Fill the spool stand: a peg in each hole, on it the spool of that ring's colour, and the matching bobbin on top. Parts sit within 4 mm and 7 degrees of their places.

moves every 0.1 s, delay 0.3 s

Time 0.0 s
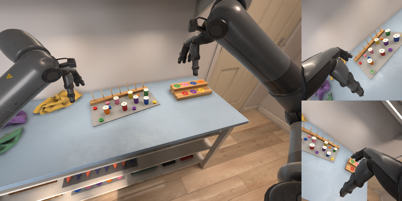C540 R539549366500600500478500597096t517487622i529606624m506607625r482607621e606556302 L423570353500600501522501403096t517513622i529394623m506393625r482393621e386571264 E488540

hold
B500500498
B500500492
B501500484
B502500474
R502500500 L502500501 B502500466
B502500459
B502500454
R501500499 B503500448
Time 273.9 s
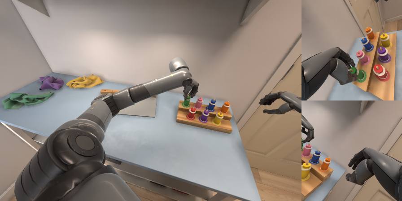C540 R632591352481586547506453588022t517527623i525566625m506566625r486567621e611584227 L556604388501600501416501446026t516476624i525434625m506433625r487459561e456582339 E541540

hold
hold
Lr500500501
hold
hold
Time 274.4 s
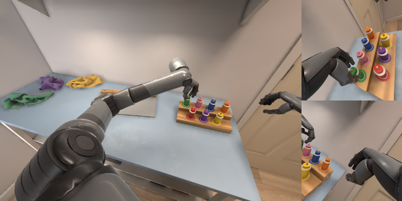C540 R632591352481586547506453588022t517527623i525566625m506566625r486567621e611584227 L556604388501600501416501446036t517479624i526427625m506428625r487460566e456582339 E541540

L499493500
L499485500
L497473499
L491465498t500502500i500498500m500497500
L477465494t500508500i501492500m500492500
L463472491t500513500i501487500m500487500
L454479489t500512500m500489500
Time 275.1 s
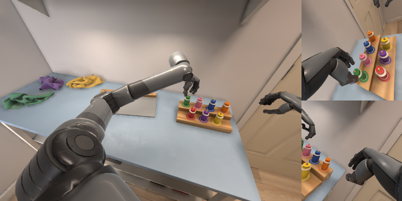C540 R632591352481586547506454588022t517527623i525566625m506566625r486567621e611584227 L554593388501600502416501446036t517479624i526427625m506427625r487460567e455578341 E541540

L452484488
L454487488
L460489489t500501500
L470492492
L480495496
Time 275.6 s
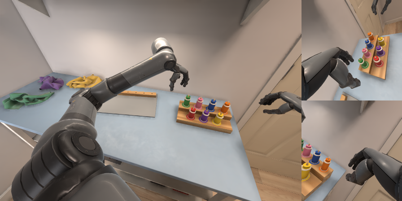C540 R632591352481586547506453588022t517527623i525566625m506566625r486567621e611584227 L532582382501600502416502446063t517493624i527414625m506413625r487460567e435573336 E541540

L490498498
hold
L500500500500500501500
hold
L500500500
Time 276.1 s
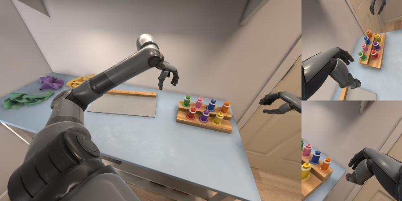C540 R632591352481586547506453588022t517527623i525566625m506566625r486567621e611584227 L522579379501600502416502446064t517494624i527414625m506413625r487460567e428572332 E541540

hold
hold
hold
hold
hold
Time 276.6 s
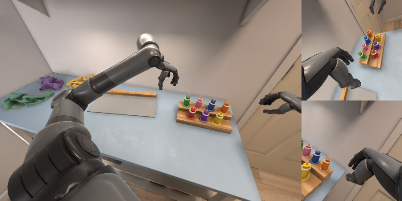C540 R632591352481586547506453588022t517527623i525566625m506566625r486567621e611584227 L522579379500600502416501446064t517493624i527414625m506413625r487460567e428572332 E541540

hold
hold
hold
hold
